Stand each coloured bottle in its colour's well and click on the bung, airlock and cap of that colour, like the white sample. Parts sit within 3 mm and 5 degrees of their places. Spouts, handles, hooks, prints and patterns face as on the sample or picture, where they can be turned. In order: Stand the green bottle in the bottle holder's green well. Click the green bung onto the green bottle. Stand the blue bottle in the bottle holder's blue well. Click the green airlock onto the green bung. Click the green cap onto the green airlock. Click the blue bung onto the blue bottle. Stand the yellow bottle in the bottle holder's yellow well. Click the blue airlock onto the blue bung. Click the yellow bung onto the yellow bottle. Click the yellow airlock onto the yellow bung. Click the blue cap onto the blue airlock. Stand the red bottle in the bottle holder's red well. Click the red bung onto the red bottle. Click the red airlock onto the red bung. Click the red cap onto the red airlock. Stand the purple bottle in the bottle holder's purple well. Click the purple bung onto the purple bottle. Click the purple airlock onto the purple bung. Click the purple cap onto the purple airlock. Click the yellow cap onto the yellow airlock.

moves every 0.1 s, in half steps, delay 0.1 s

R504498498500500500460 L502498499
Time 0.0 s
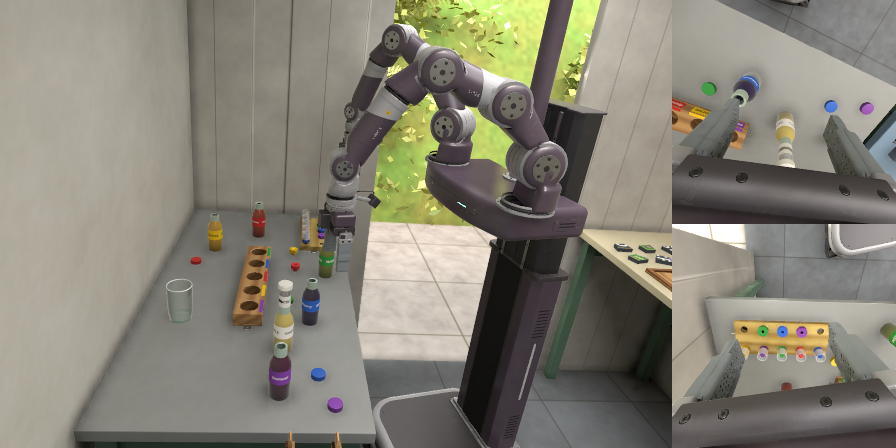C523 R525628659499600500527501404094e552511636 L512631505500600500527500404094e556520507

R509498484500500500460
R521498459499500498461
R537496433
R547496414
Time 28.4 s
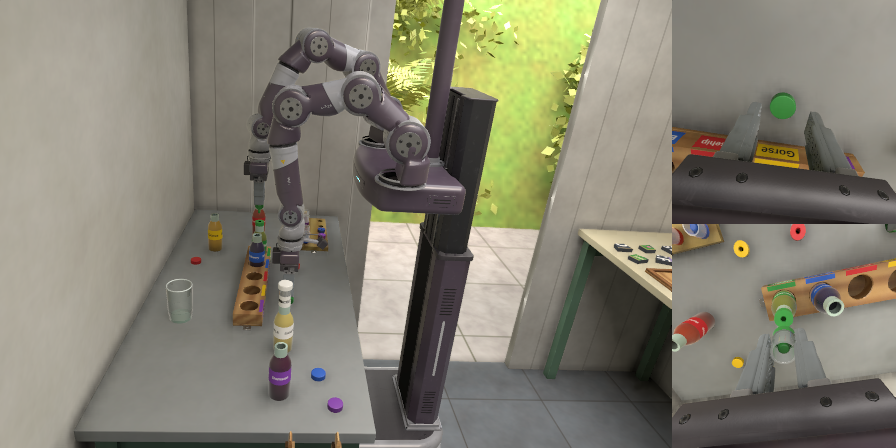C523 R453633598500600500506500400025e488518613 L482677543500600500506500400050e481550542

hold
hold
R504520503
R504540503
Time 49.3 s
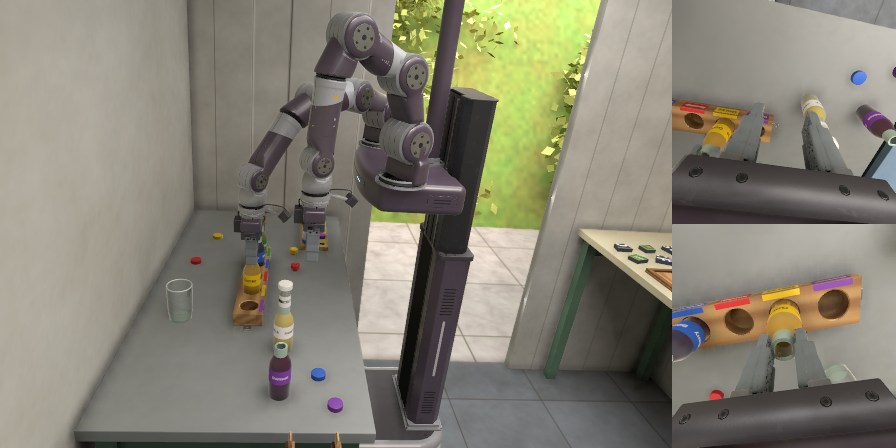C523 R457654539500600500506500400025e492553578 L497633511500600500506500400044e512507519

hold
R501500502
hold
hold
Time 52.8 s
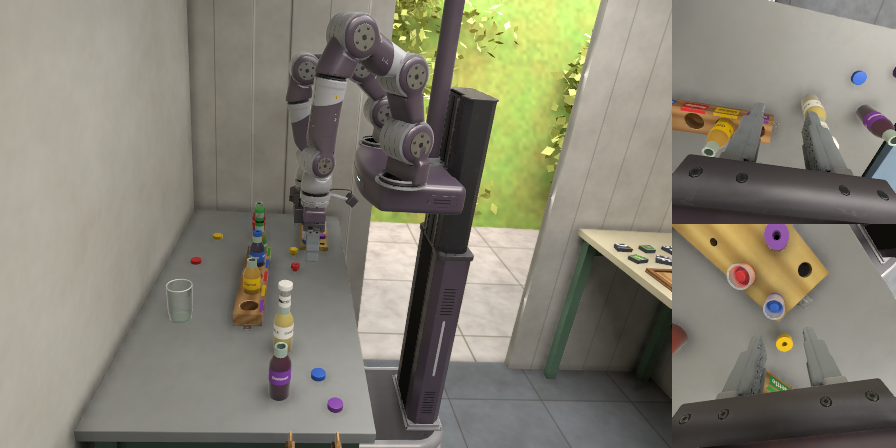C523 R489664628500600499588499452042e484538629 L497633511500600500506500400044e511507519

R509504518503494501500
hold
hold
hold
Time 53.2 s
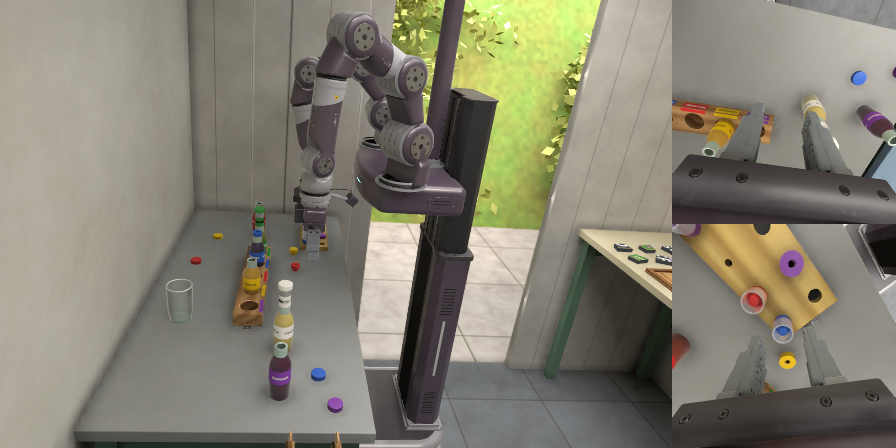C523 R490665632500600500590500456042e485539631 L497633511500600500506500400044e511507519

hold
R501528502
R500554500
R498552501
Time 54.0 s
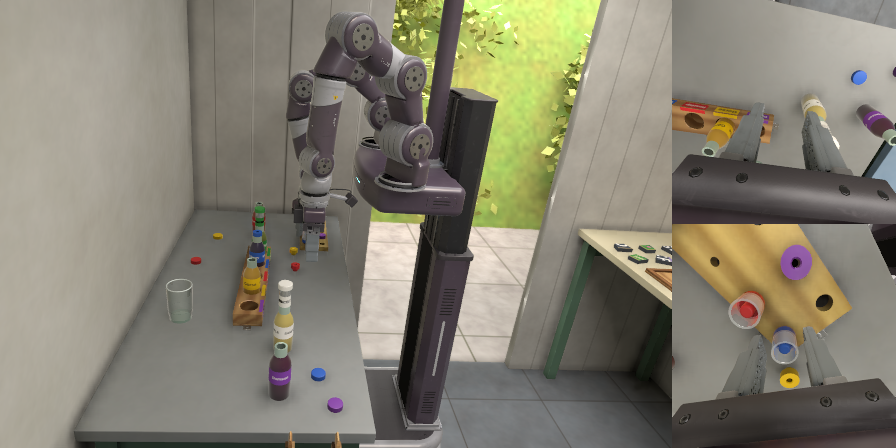C523 R490676632500600500590500456042e482550631 L497633511500600500506500400044e511507519

hold
hold
hold
hold
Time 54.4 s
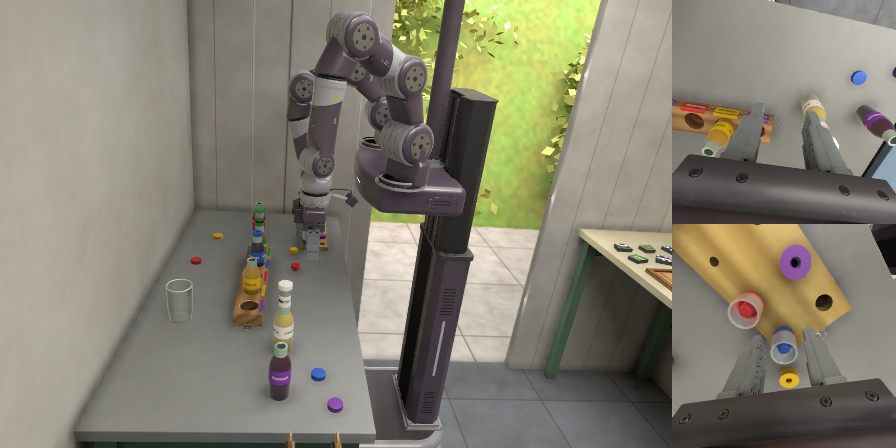C523 R489676632500600500590500455042e482550631 L497633511500600500506500400044e511507519

R502498499
hold
hold
hold
R501500502500500500460
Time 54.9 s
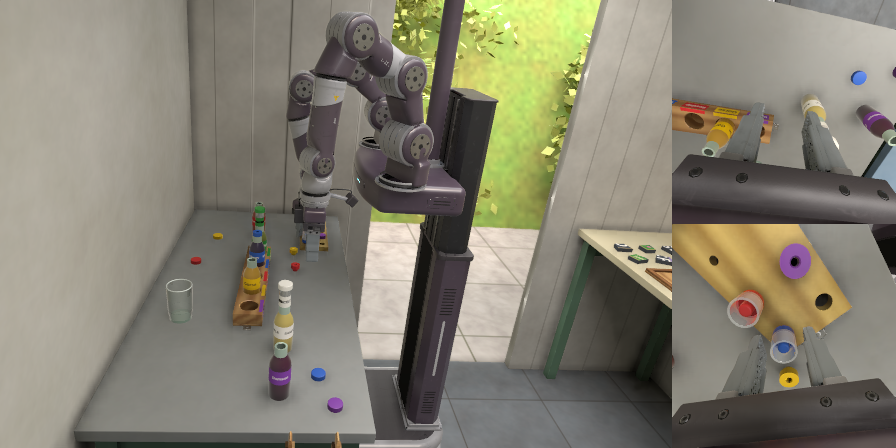C523 R489676631500600500590500455042e482550631 L497633511500600500506500400044e511507519

R501500502500500500460
R502498499500500500467
hold
R501486502
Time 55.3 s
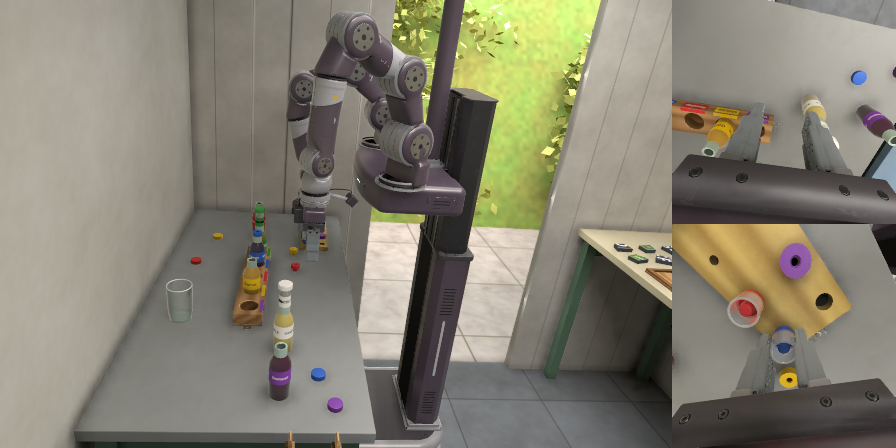C523 R489676631500600500590500455025e482550630 L497633511500600500506500400044e511507519

R501462502
R496440493500504500500
R489426479500512500500
R477420465500522500500
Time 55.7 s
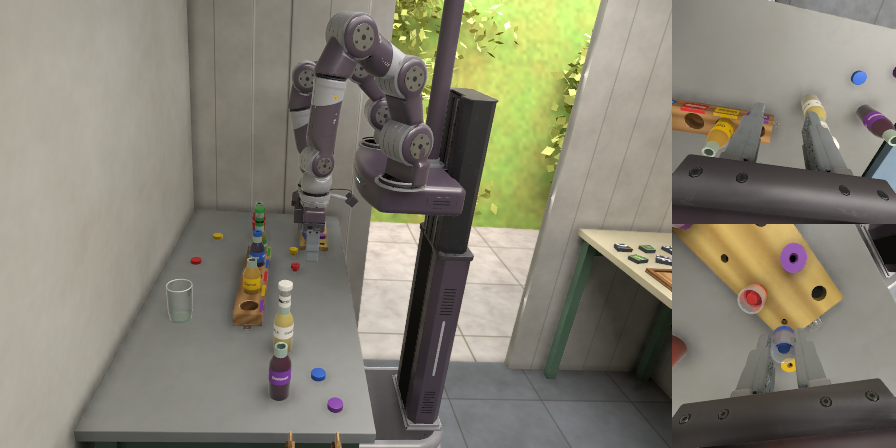C523 R488664629499600500588501452025e485538629 L497633511500600500506500400044e511507519

R467422450500530500500e522424461 Le499500498
R462426441499534498500e515432456 Le500500500
R458428438499534498500e526438464
R457428439500536500500e541446471
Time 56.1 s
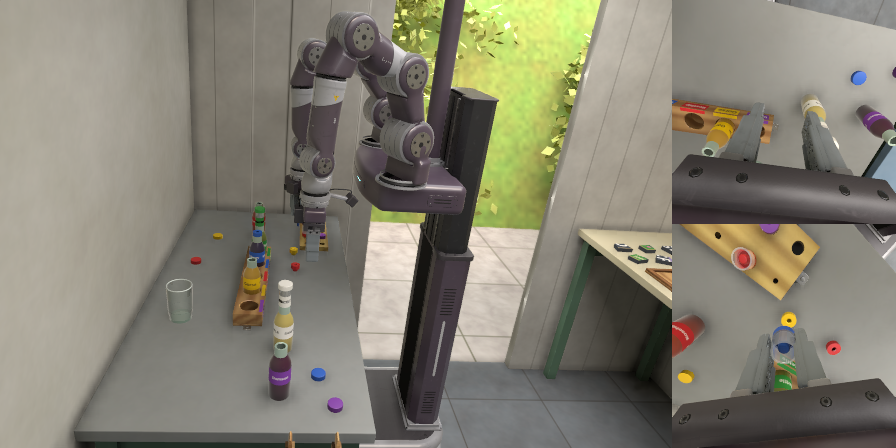C523 R480648617500600500574500433025e490523620 L497633511500600500506500400044e511507519

R458426438501536502500e543450475
R460426437500536500500
R458428438500536500500
R458434438500536500500
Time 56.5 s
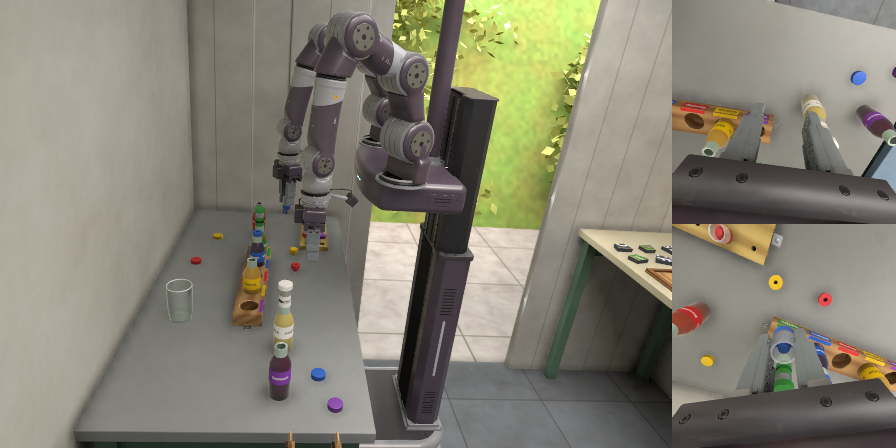C523 R471633604500600501553501415025e498513615 L497633511500600500506500400044e511507519

R458442438500536500500
R460462437498536501500
R461488439498534501500
R462514441498534501500
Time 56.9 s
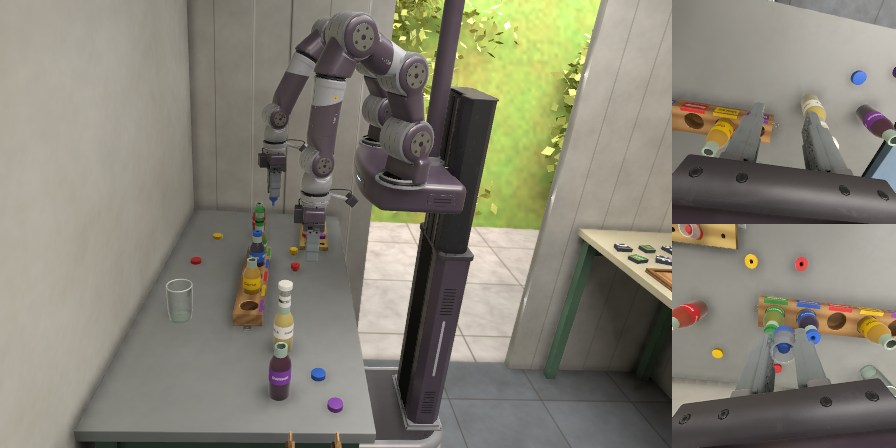C523 R463624591500600501529501404025e498512610 L497633511500600500506500400044e511507519

R463536443498534501500
R468542452498530501500
R477534465499522503500
R487522480499512503500
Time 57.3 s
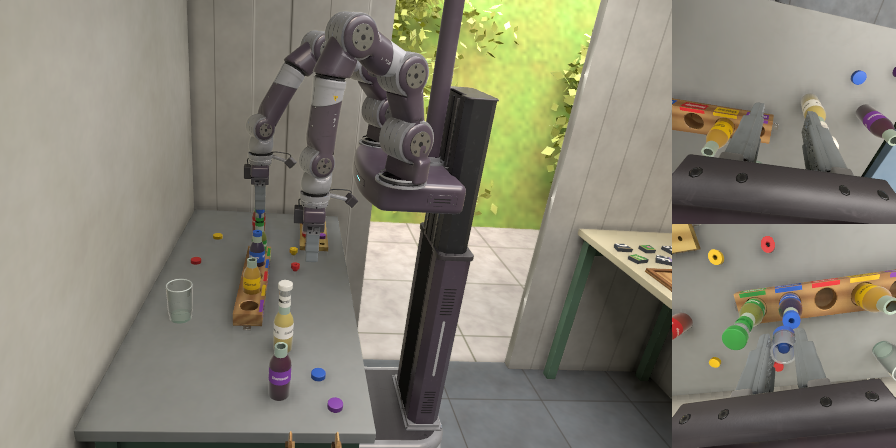C523 R455632580500600501508501400025e492522603 L497633510500600500506500400044e511507519

hold
hold
hold
R501500502
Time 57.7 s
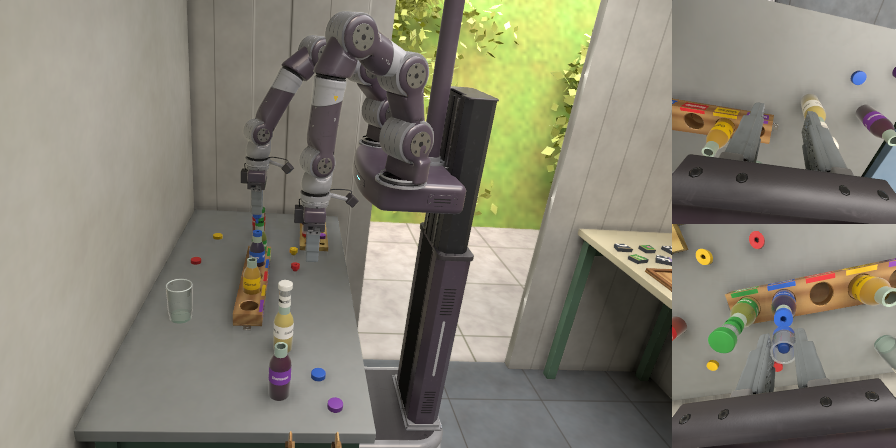C523 R455633579500600500506500400025e492523602 L497633511500600500506500400044e511507519

R501510502
R504530503
R505540504
R505536504
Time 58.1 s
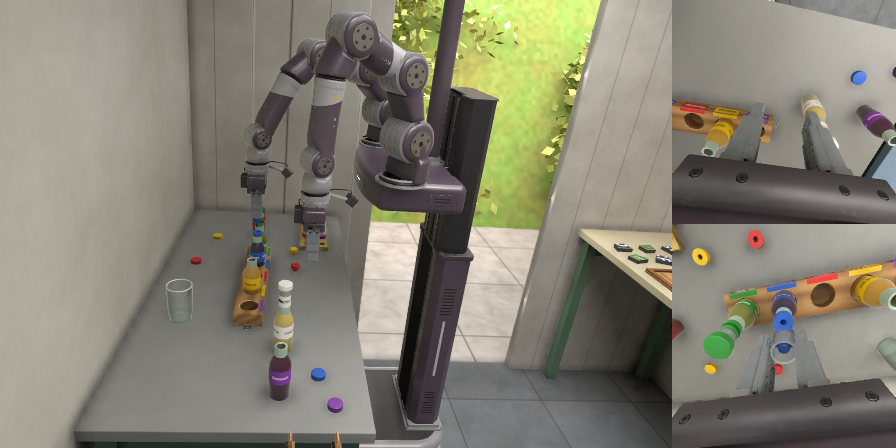C523 R455639579500600500506500400025e490527601 L497633510500600500506500400044e511507519

R502530504
R501530502
R501528502
R504530503
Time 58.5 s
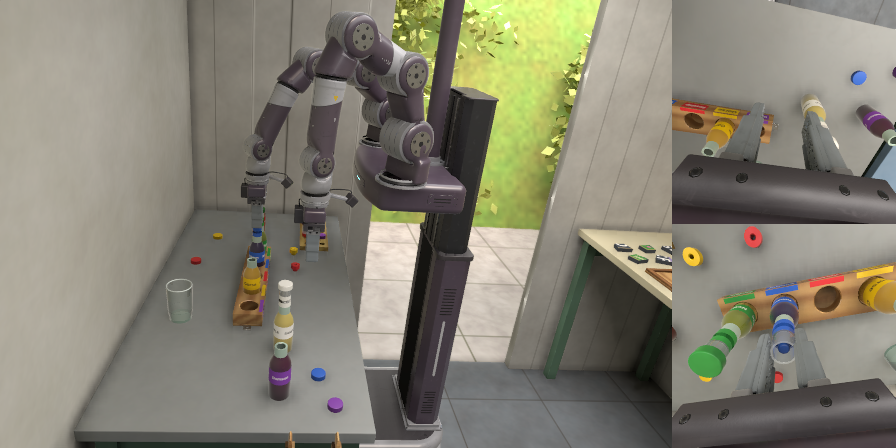C523 R455644579500600500506500400025e488531600 L497632511500600500506500400044e511507519

R504536503
R502538504
R504526503
R504508503
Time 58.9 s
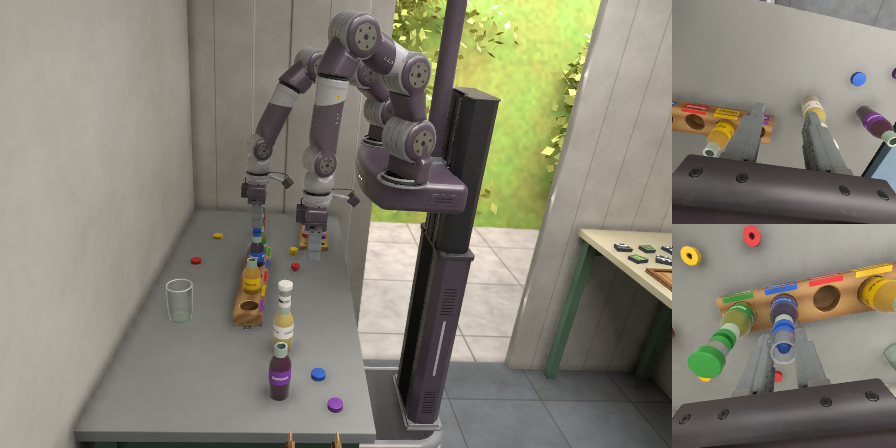C523 R455644579499600500506500400025e488531600 L498633511500600500506500400044e511507518

R504498503
R504496503
hold
hold
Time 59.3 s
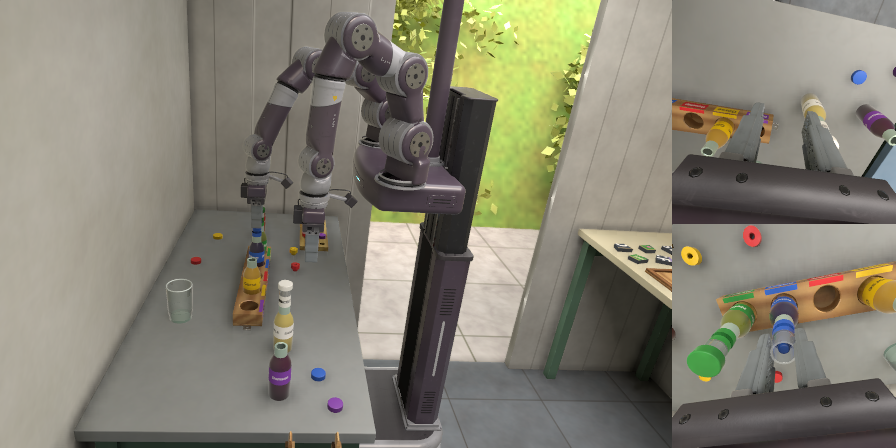C523 R455644579500600500506500400025e489530600 L497633510500600500506500400044e511507519

hold
hold
R501498502500500500518
hold
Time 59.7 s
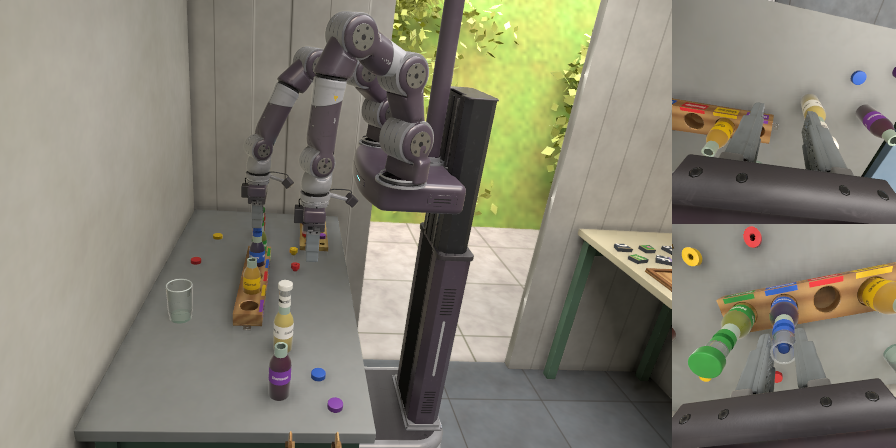C523 R455644579499600500506500400043e489530600 L497633510500600500506500400044e511507519

hold
R502498504
R502492504 L501502506
R502472504 L496510527
R503452510500502500500 L494518553
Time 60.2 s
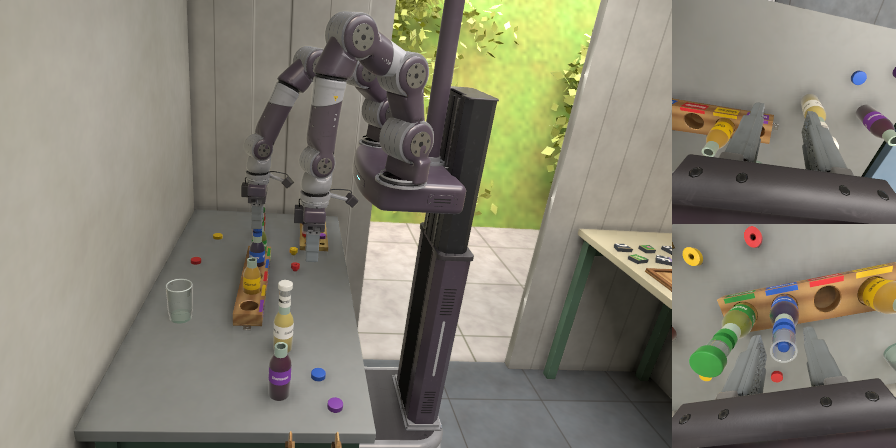C523 R455642579499600500506500400043e490528601 L497633511500600500506500400044e510508520

R509450529500508500500 L491526577e470524550
R516458552499516498500 L489532594e457530564
R526470579501522497500 L488534601e451532574
R531482597502528499500 L485534601
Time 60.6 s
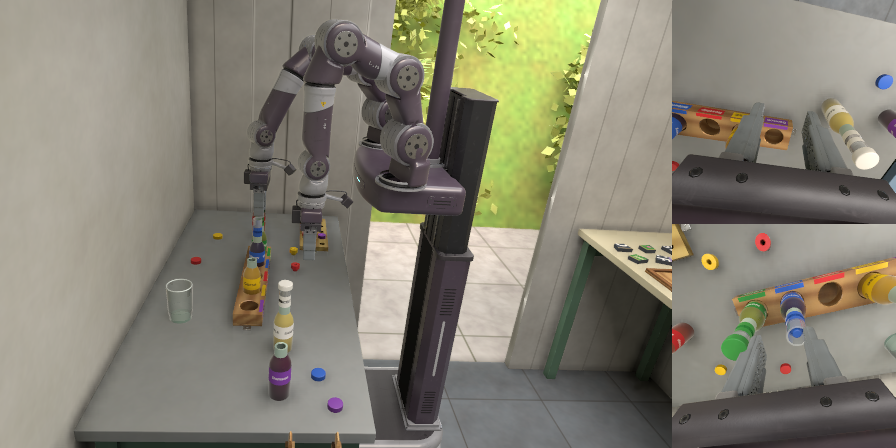C523 R457633587500600500498500400043e493519608 L495640528500600500506500400044e500514532

R535494604500530500500 L483536600
R535500604500530500500 L487536600
R535510604502530499500 L487536600
R534522602502530499500e500498530 L486538598e474538593
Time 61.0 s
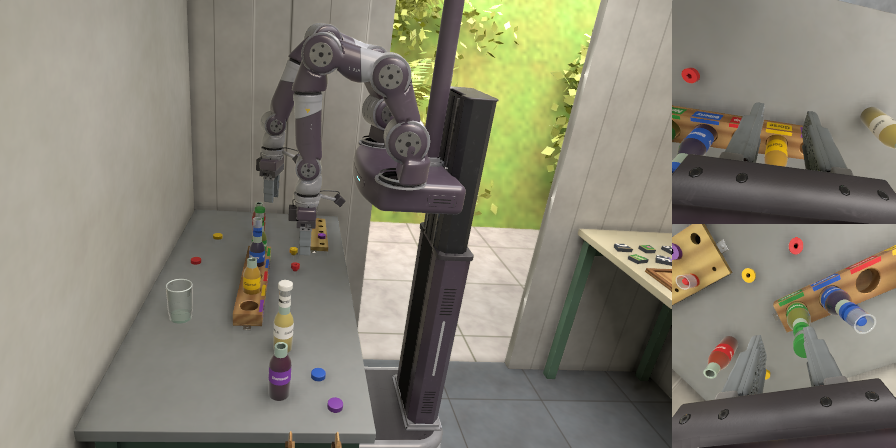C523 R464632608499600499477499403043e495514621 L491648550500600500506499400044e495522552

R532534599502528499500e486512555 L485538596
R531542597500528500500e481522558 L486538598
R533546596500528500500e481528562 L484538599501500502500e499540584
R533544593502526499500e481532567 L486538598e495542584
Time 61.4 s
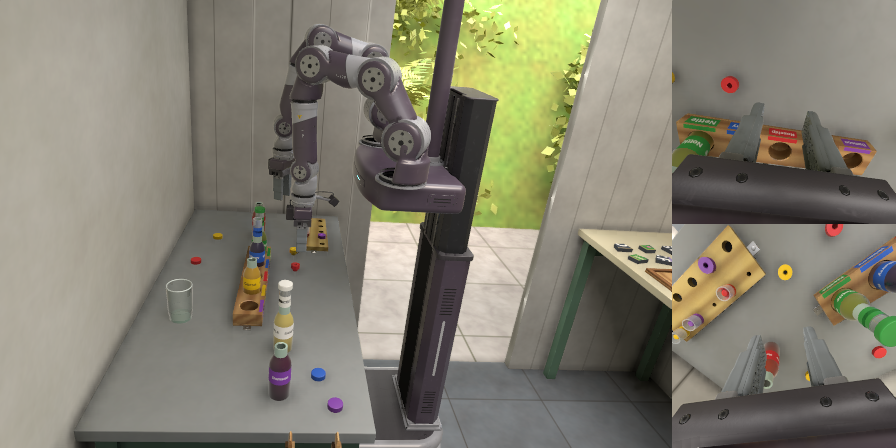C523 R470640630500600499457499410043e491518633 L488656571500600500506500400044e493530571

R532542594502528499500e484534572 L486538598e501542579
R532544594503528501500e486536575 L484538599
R532544594503528501500 L484536599
R533544593500528500500 L484534599
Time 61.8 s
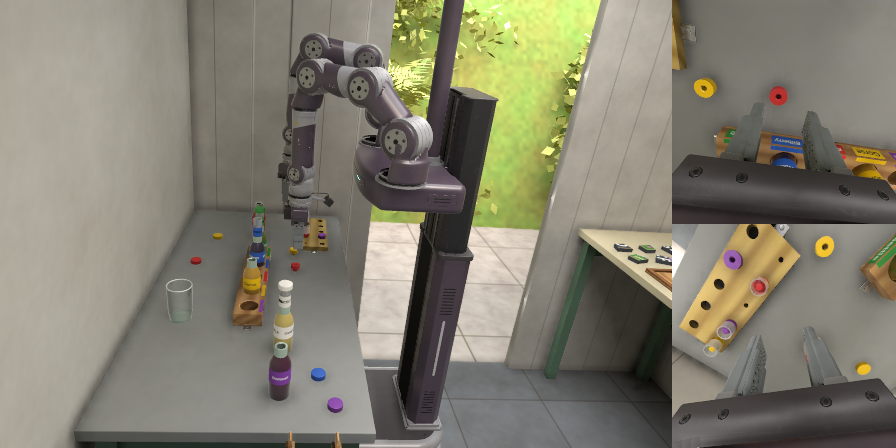C523 R476650650500600500439500421043e488525650 L485665592501600500506500400044e495540587

R529542593500528500500 L486536598
R529542593500526500500 L487534591
R526540592501526502500 L490526571
R524538584501526502500 L493516547
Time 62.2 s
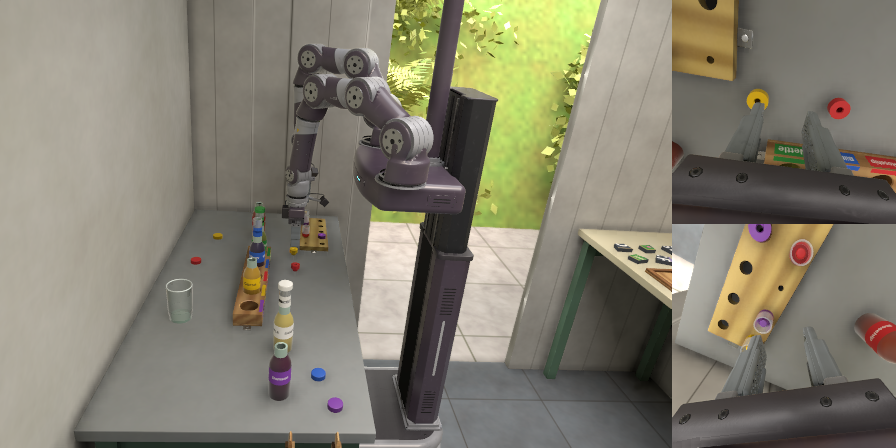C523 R483660670501600499425500434043e490534669 L482673612500600499506499400044e498550596

R519528565503520501500 L498506522
R513518545503512501500
R505506522502506499500
R501500506
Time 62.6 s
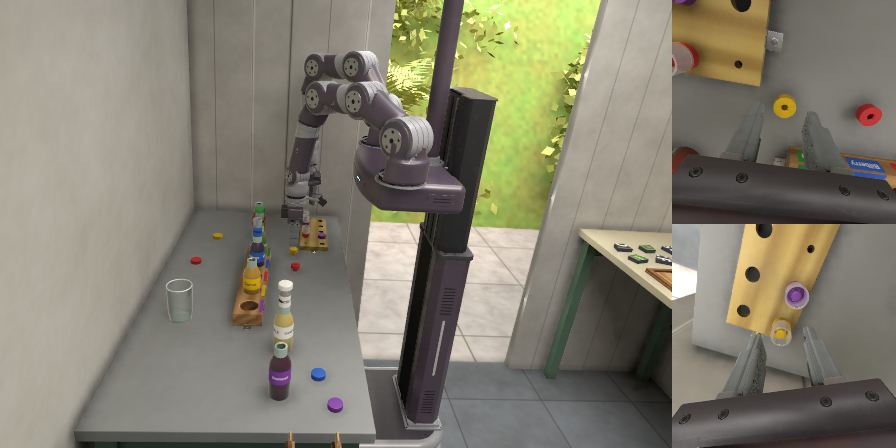C523 R487665683500600500417500444043e494540677 L481674617500600500506500400044e499552597

hold
hold
R500498500501500502500
Re514504493
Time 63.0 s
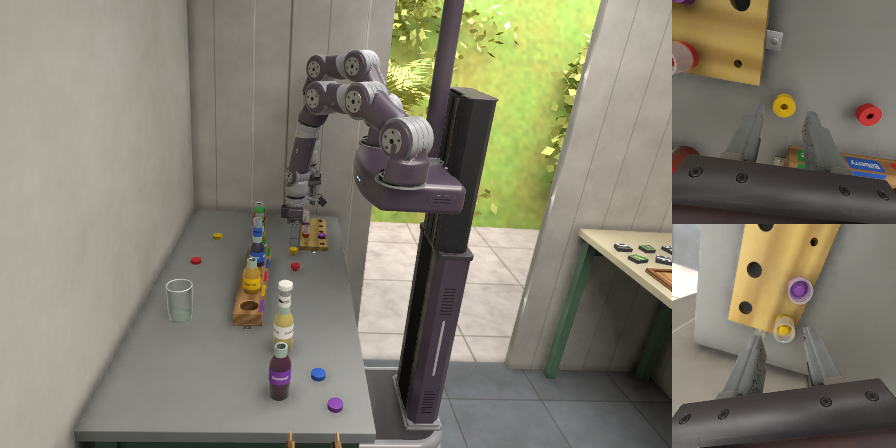C523 R486665683501600500417501445043e494540676 L481674617500600500506500400044e499552597

Re511502492
L503498496
hold
Re511502492
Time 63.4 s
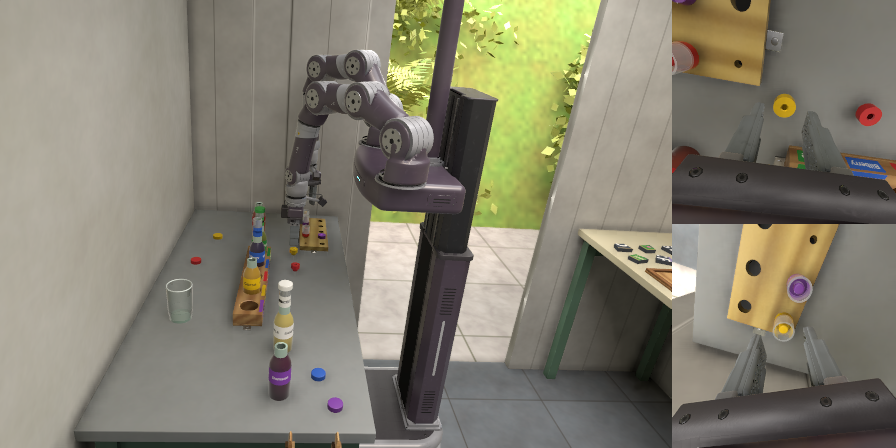C523 R486665684500600500417500445043e495540676 L481674617500600500506500400044e498552597

hold
hold
Re509502495 L502514499e498500501
L502536499
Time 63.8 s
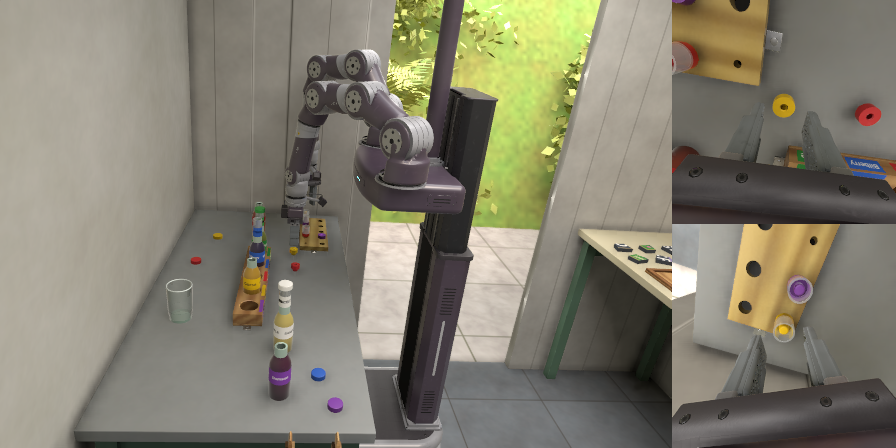C523 R486665683500600500417500445043e496540675 L481674617500600500506500400044e498553598

L501542497
L500532500
L502518499
hold
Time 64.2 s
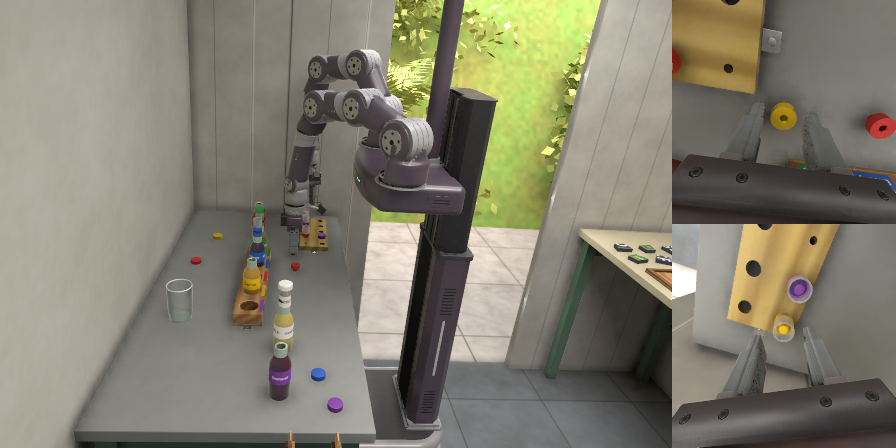C523 R486665683500600500417500445043e496540675 L481682617500600500506500400044e497560598

hold
L502498499500500500460
L502498499500500500460
L502498499500500500471
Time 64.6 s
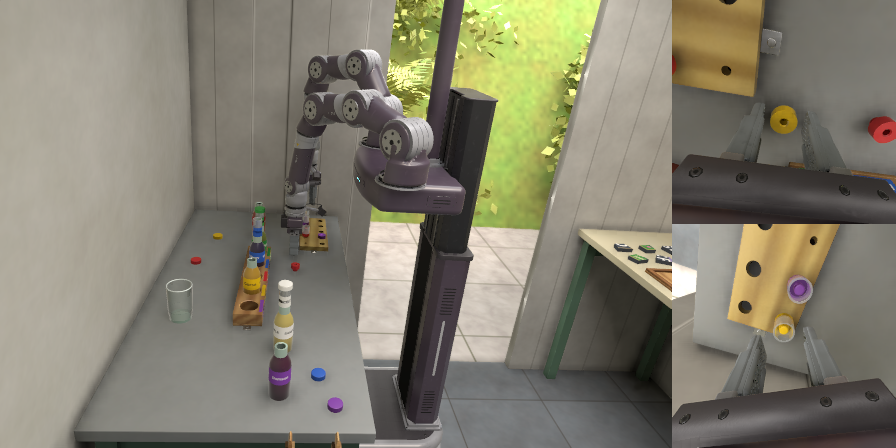C523 R486665683500600500417500445043e496540675 L481683617500600500506500400027e497560598

hold
hold
L500482496
L497458490
L493434474
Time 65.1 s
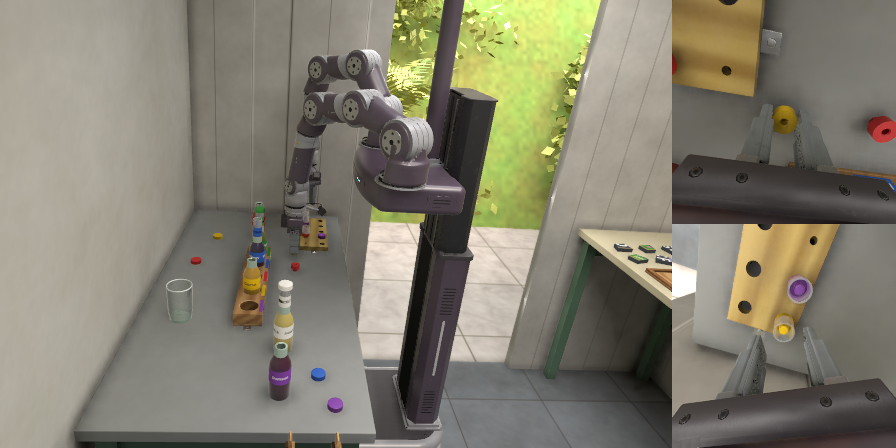C523 R486665683500600500417500445043e496540675 L481680616500600500506500400026e497556598

L490416455
L486410444
L484408440
L483414434
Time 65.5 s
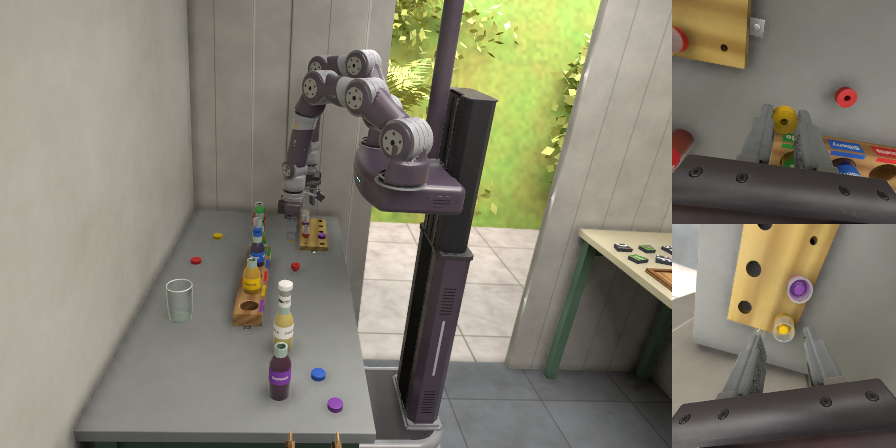C523 R486665683500600500417500445043e496540675 L478663607500600501506501400026e496537589

L481422426
L478428419
L476432416
L476436411
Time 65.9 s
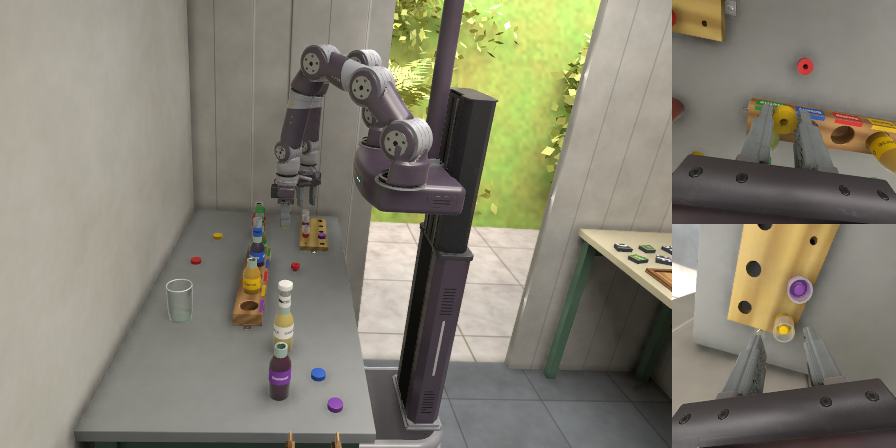C523 R486665683500600500417500445043e496540675 L473646592500600501506501400026e495522575

L476438411
L475454409
L474476403
R502498499 L472500400
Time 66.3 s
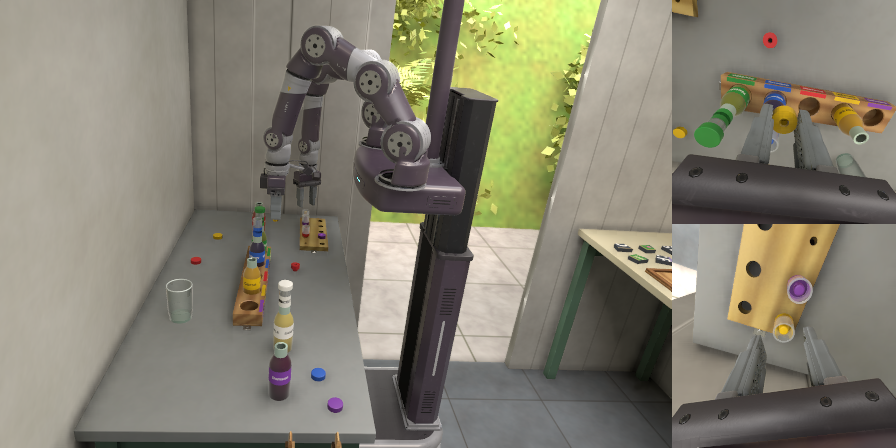C523 R486665683500600500417500445043e496540675 L467635573500600501506501400026e495515560

L471518398
L471528398
L472528400
L477524415
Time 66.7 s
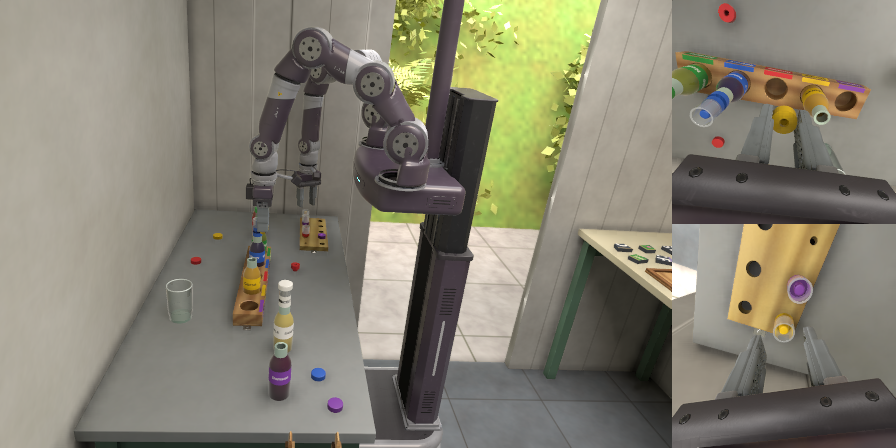C523 R486665683500600500417500445043e496540675 L460639552500600501506501400026e489519546

L484516436
L493510461
hold
hold
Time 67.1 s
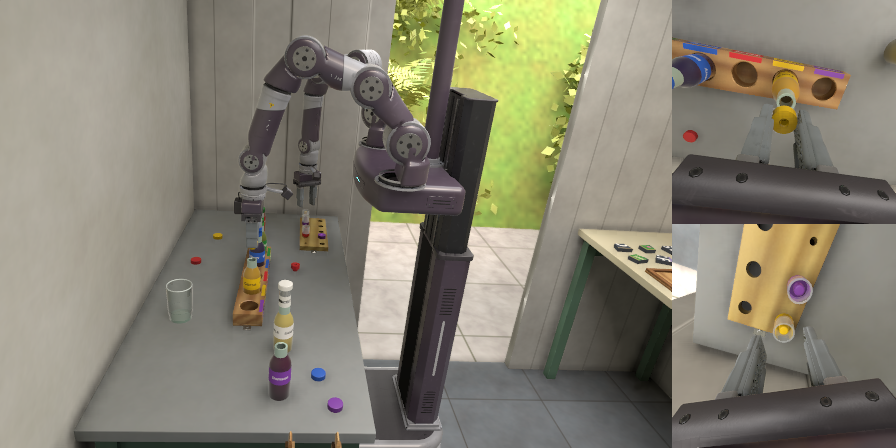C523 R486665683500600500417500445043e496540675 L457643540500600500506500400026e487522540

L502502499
L503520496
L504538495
L503540496
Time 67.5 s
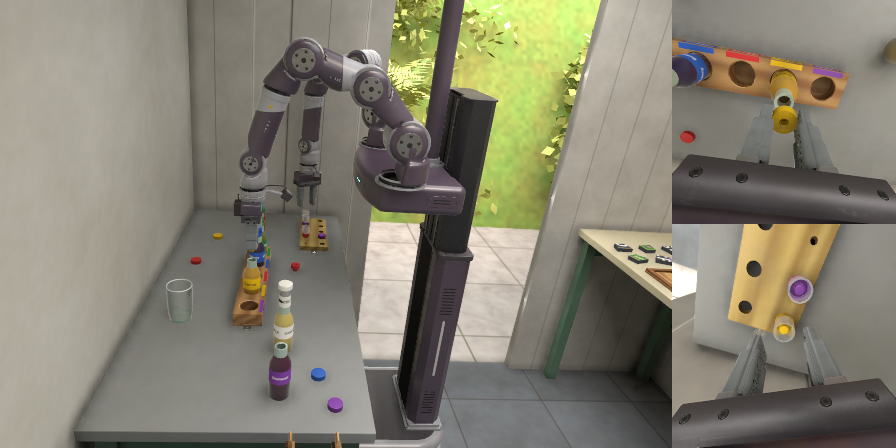C523 R486665683500600500417500445043e496540675 L458646540500600500506500400026e485525540

L501534497
L502528499501500502500
L502526499
L504526498
